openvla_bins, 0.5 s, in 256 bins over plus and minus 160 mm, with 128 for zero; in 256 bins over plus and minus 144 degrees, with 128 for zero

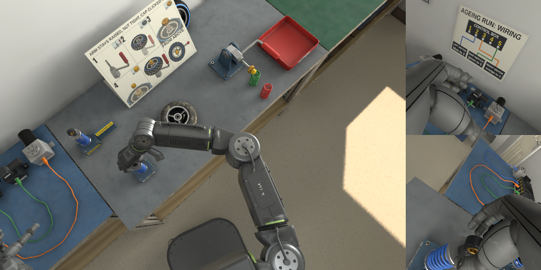R -242 107 967, 1 29 96, -83 54 -16, 37, tips 13 14 105, 18 64 105, 3 64 105, -11 65 102, -24 67 92. L -466 235 672, -5 -64 77, 99 -11 -3, 81, tips 13 10 103, 18 -89 104, 3 -89 105, -11 -90 102, -24 -88 86. Base. Camera 1125, -1 -29 -96

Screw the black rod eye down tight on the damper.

129 127 128 128 127 124 69 128 134 128 128 122 128 128 121 128 128 120 128 129 120 128 128 128 128 128 128 128 255 128 128 128 128 128 128 128 128 128 128 128 128 128 128 128 128 128 128
